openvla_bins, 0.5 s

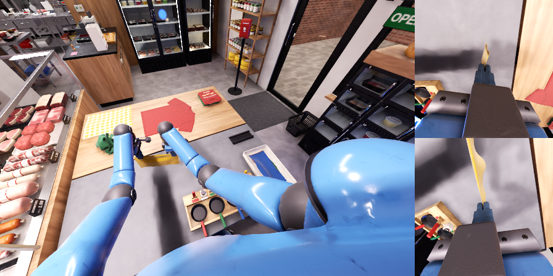R -204 98 847, 0 64 77, -9 -76 64, 2. L -404 113 834, 0 64 77, -11 -76 64, 2. Base. Camera 903, 0 -64 -77

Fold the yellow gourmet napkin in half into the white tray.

128 128 128 128 128 128 0 128 128 128 128 128 128 0 117 52 105
